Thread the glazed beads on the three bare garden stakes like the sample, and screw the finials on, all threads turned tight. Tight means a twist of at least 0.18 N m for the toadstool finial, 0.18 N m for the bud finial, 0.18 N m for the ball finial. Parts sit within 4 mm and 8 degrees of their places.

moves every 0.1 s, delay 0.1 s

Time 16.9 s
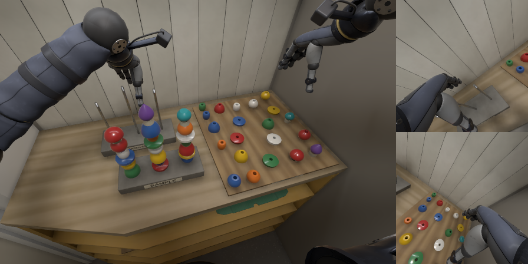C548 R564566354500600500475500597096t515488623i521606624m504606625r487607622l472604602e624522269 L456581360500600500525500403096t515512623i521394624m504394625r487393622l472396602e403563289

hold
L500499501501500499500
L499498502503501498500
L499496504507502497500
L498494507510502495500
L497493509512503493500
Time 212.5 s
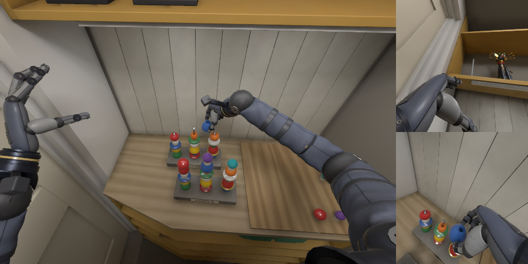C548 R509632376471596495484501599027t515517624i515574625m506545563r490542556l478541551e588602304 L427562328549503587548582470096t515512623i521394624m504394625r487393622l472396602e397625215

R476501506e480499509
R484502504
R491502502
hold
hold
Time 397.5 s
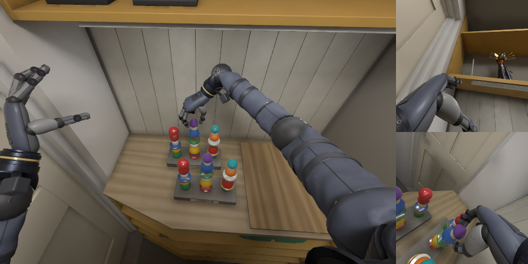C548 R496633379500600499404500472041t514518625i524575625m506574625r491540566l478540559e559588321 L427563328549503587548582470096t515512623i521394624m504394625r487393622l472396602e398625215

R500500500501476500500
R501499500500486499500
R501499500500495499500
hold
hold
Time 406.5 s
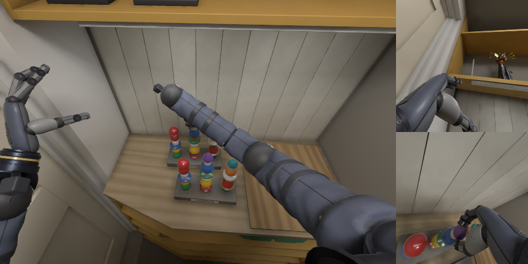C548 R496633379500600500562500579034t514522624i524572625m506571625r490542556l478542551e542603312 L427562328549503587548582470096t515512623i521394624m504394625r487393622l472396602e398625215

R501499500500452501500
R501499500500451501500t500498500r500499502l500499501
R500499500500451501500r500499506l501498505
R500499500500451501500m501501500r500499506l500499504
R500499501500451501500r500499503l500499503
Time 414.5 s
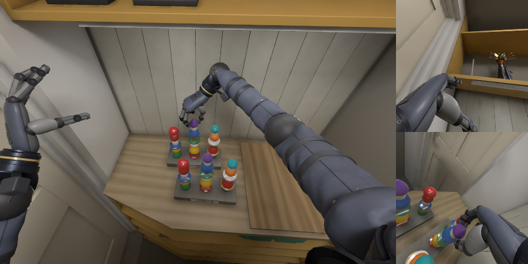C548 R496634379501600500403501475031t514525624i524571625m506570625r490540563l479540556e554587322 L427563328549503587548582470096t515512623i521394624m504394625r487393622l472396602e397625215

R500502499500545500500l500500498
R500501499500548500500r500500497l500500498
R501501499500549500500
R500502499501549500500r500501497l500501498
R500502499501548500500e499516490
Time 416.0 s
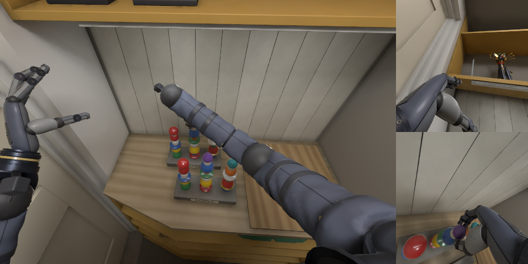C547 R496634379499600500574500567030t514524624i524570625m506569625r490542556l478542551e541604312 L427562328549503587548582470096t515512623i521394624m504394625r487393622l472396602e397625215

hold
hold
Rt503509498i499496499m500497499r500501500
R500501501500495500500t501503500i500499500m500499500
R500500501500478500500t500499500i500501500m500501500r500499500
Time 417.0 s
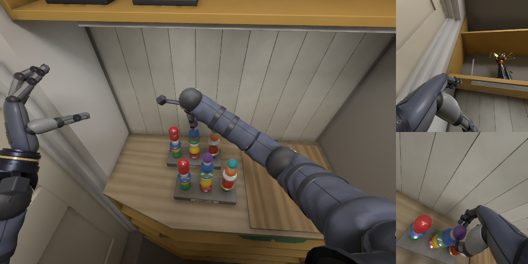C548 R496634379500600500508500600039t514520625i524575626m506573625r490542556l478542551e557606311 L427562328549503587548582470096t515512623i521394624m504394625r487393622l472396602e397625215

R500500500499451500500r500498502l500500502
R500499500499451501500t501500500r500499506l501498505
R501499501500452501500l500499503
R501499502500453501500r500500504l501498505
R500500502499453501500r500500502l500499504
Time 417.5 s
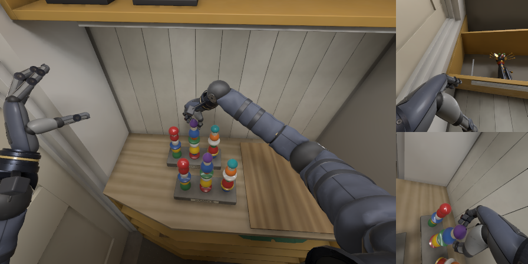C548 R496634379501600500425501567041t514519624i524575625m506574625r490541562l478541555e572601311 L427562328549503587548582470096t515512623i521394624m504394625r487393622l472396602e397625215

R500499501500453501500m501501500r500500502l500498503
R499499501500453501500r500500502l500500502
R499499501500452501500r500500502
R499499500500459501500r500500502
R499499500500468500500
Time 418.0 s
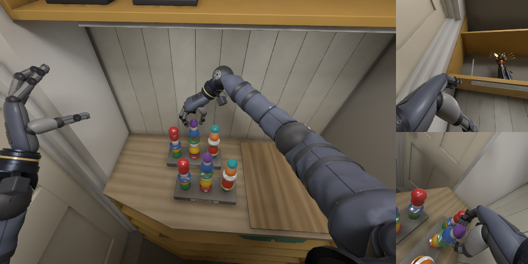C548 R496633379500600500401500484041t514519624i524575625m507575625r490540565l479539559e562591319 L427562328549503587548582470096t515512623i521394624m504394625r487393622l472396602e397625215

R500500500500472499500
R500500499501476500500
R500500499501486500500
hold
hold
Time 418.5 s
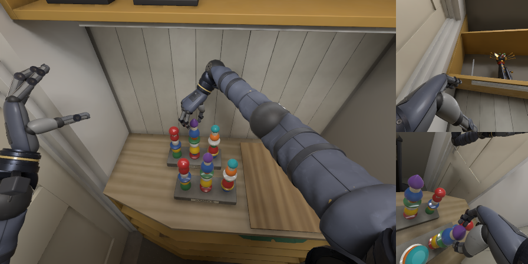C548 R496633379500600500416500446041t514519624i524575625m507575625r490540566l479539560e544579324 L427562328549503587548582470096t515512623i521394624m504394625r487393622l472396602e398625215

hold
hold
hold
R500501500
hold
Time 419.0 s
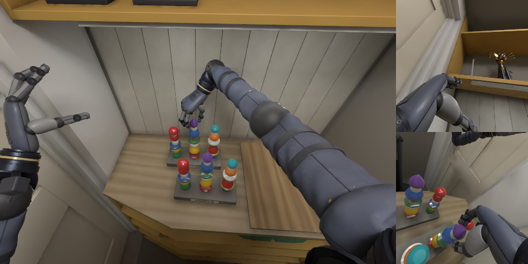C548 R496633379500600500416500446041t514519624i524575625m507575625r490540566l479539560e543579324 L427562328549503587548582470096t515512623i521394624m504394625r487393622l472396602e397625215

hold
Rt501501500i500499500m500499500
R500499500500501500500t501510500i500490500m500491500
R500499500500502500500t500512500i500488500m500488500
R500500500500503500500t500504499i500498499m499498499
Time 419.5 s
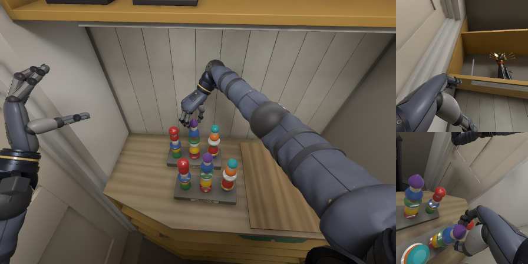C548 R496633379500600500415500447032t515523625i524571626m507570625r490540566l479539560e543579324 L427562328549503587548582470096t515512623i521394624m504394625r487393622l472396602e397625215

R501500500500505500500t501507498i499498499m499500499r500500498l500500498
R501501501500516500500t501512497i499497498m499499498r500500497
R501500500500527500500i499495499m500497499l501500497
R501500499500532501500t501511498i499493499m500495499r500500497
R500500500500539500500r500500497l501501498
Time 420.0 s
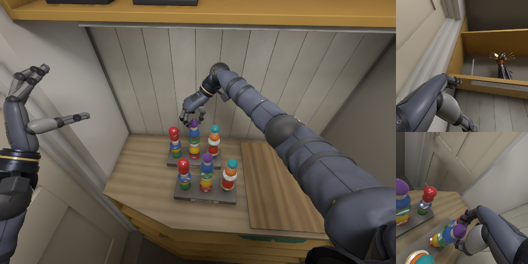C548 R496634379501600500403501475031t514525624i524571625m506570625r490540563l479539557e554587321 L427562328549503587548582470096t515512623i521394624m504394625r487393622l472396602e397625215

R500501500500545500500t502510498l500500498
R500501499500548501500r500500497l500500498
R500501499500549501500
R500501500500549500500r500501497l500501498
R500501500500548500500
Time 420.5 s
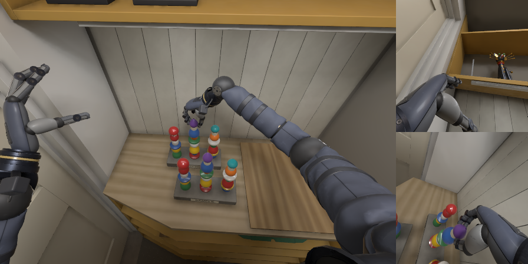C548 R496634379500600500419500558030t515525624i524570626m506570625r491540559l479540554e572599313 L427562328549503587548582470096t515512623i521394624m504394625r487393622l472396602e397625215

R500501500500548500500
R499501500500549500500r499501498l500501498
R499501500500549500500
R500501500500549500500
R500501500500549500500t503511498r500502499
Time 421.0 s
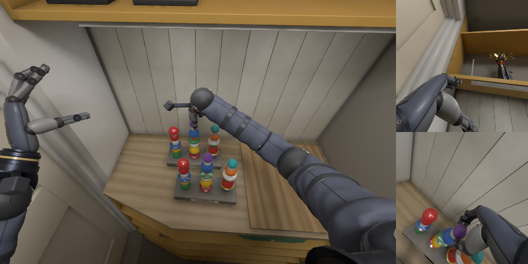C547 R496634379499600500497500600030t514524624i524570626m506569625r490542556l478542551e565606310 L427562328549503587548582470096t515512623i521394624m504394625r487393622l472396602e397625215

R499500501499549499500
R500500501499549499500
R500500500500546499500
R500501500500528499500
R500500500499510499500
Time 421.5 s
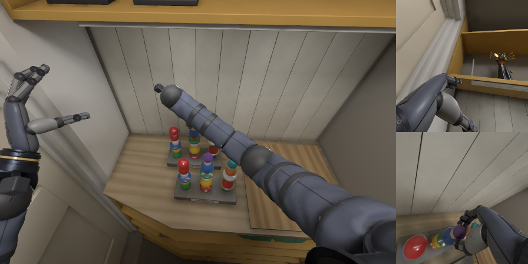C548 R496634379499600501574500567030t514524624i524570626m506569625r490543555l478542551e540605311 L427562328549503587548582470096t515512623i521394624m504394625r487393622l472396602e398625215

hold
hold
R500500501500498500500t502509498i499495499m500498499
R500500501500494500500t500503500i500498500m500499500e508499502
R501500501500478500500t500499500i500501500m500501500
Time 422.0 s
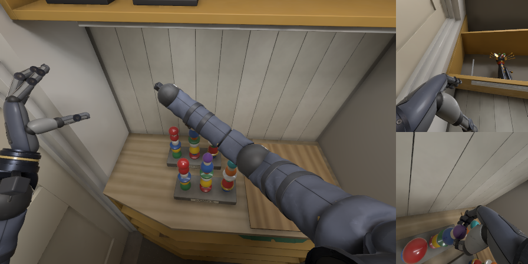C548 R496634379500600500575500566031t515524624i524570626m506569625r490543555l478542551e537603311 L427562328549503587548582470096t515512623i521394624m504394625r487393622l472396602e397625215

R501500501500460500500t500498500i500502500m500502500
R501500500500453500500t500497500i500504500m500504500
R501500500500451500500t500496500i500505500m500505500
R500500500499451500500m500503500e545497500
R500499500499451500500t500499500r500499502l501498502
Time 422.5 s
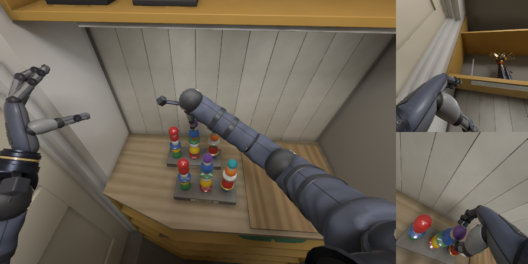C548 R496634379501600500508500600040t515519625i524575626m506574625r490543555l478542551e556607310 L427563328549503587548582470096t515512623i521394624m504394625r487393622l472396602e397625215

R500499501500451501500r500498506l500498505
R500500501500451501500i500499500r500498504l500499504
R500500501499451501500r500497504l500499503
R500499501499451501500r500499505l500500502
R500499501500452501500
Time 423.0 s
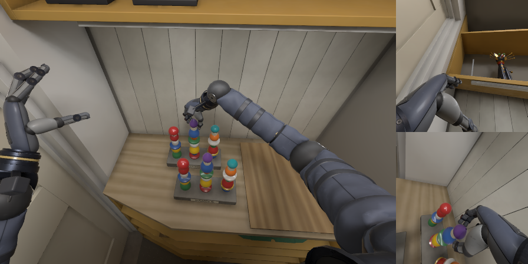C548 R496634379501600500424501566041t515519625i524575626m506574625r490540561l478539556e572601312 L427562328549503587548582470096t515512623i521394624m504394625r487393622l472396602e397625215

R499499501500453501500r500501503l501500502
R499499501499453501500r500500502
R499499500499453501500l500500502
R499499500500460501500l500500502
R499499500501468500500
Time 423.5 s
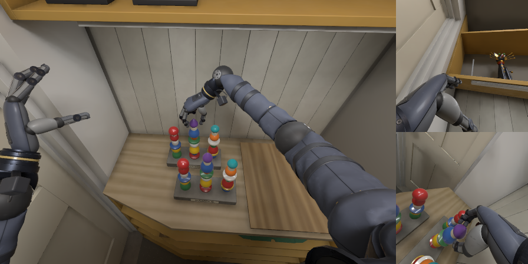C548 R496634379500600500401500483041t515519625i524575626m506574625r490540566l478539559e561591319 L427562328549503587548582470096t515512623i521394624m504394625r487393622l472396602e397625215

R500500500500472500500
R500500500500477500500
R500500499500488500500
hold
hold
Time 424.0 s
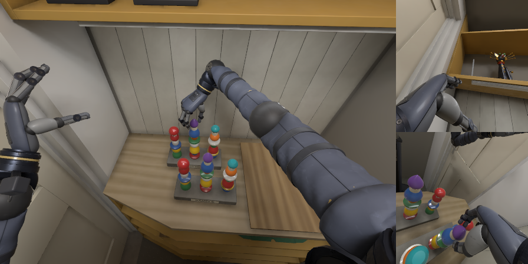C548 R496633379500600499415499447041t515519625i524575626m506574625r490540566l479539560e543579324 L427562328549503587548582470096t515512623i521394624m504394625r487393622l472396602e398625215

hold
hold
Rt500507500i500493500m500494500
R499500500500502500500
R500500500500503500500t501507499i500496499m500498500r500500499l500500499
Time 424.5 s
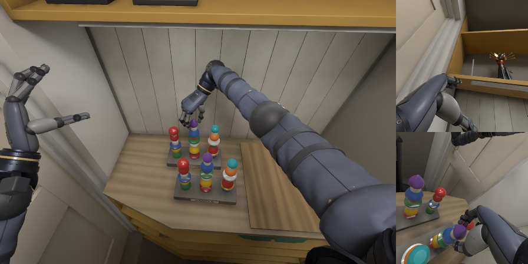C548 R496634379500600500415500447034t515522625i524571626m506571625r490540566l479539560e543579324 L427562328549503587548582470096t515512623i521394624m504394625r487393622l472396602e397625215

R501500501500505500500t501510498i499496499m500498499r500500497l500500497
R501500501500516500500t501513497i499495498m500496498l501500497
R500500500500527500500t501510497r500500497
R501500500501532500500t501511498i499492499m500495499r500500497l501501498
R501500500501539500500r500500497l501500498
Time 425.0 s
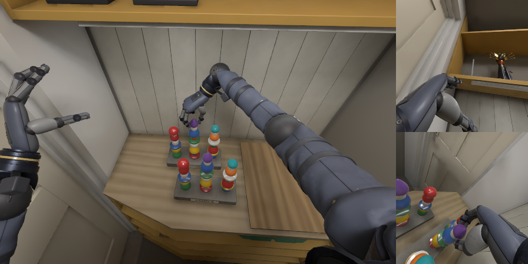C548 R496634379500600500403500475030t515524624i524570625m506570625r490540563l479539557e554587322 L427562328549503587548582470096t515512623i521394624m504394625r487393622l472396602e397625215

R500500500500546500500r500500497l500500498
R500501500500548500500r500500497l500500498
R500501500500548501500
R500501500500548501500r500501498l500501498e510516487
R500501500500549500500
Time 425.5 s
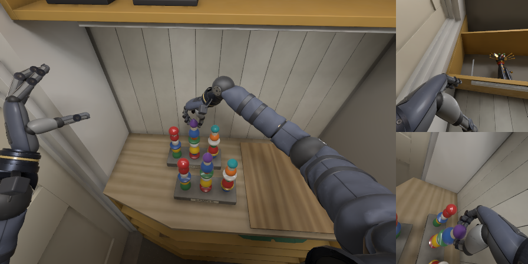C547 R496634379500600500418500558030t515524625i524570626m506569625r491540559l479540553e572599313 L427562328549503587548582470096t515512623i521394624m504394625r487393622l472396602e397625215

R500501500500549500500
R500501500500549500500r499501499l500501499
R500501500500549500500
R500501500500549500500
R500501500499549499500t502512497r500501499l500501499
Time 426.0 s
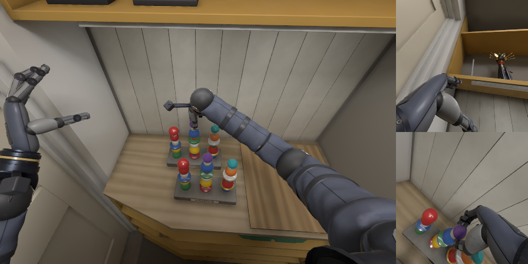C548 R496634379499600500497500600030t514524625i524569626m506569625r490541557l478541552e564606310 L427562328549503587548582470096t515512623i521394624m504394625r487393622l472396602e397625215

R500501501499549499500
R500501501500549499500e453490504
R500500500500545499500
R500500500500528499500
hold
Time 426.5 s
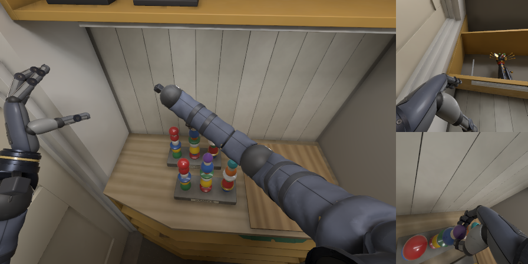C548 R496634379500600500575500567030t514524624i524569626m506569625r490542556l478542551e540604311 L427563328549503587548582470096t515512623i521394624m504394625r487393622l472396602e398625215

hold
hold
R500500500499499500500t503509498i499496499m500497499r500501500
R500500500500495500500t501503500i500499500m500499500
R501500501500478500500t500499500i500501500m500501500r500499500
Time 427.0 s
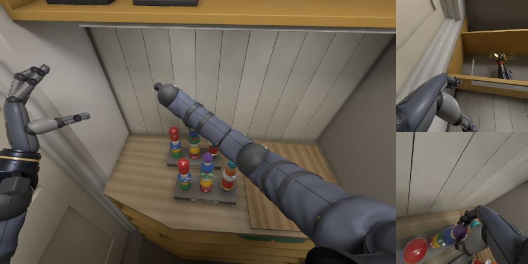C548 R496634379500600500576500565031t514524624i524569626m506569625r490542556l478542551e537603311 L427563328549503587548582470096t515512623i521394624m504394625r487393622l472396602e398625215

R501500501500460500500t499498500i500502500m500502500r500499500
R501500500500452500500t499497500i500503500m500504500e548508498
R501500500500451501500t499496500i500504500m500505500
R501499500499451501500m500503500
R500499500499451500500t501499500i500503500r500500503l500498503
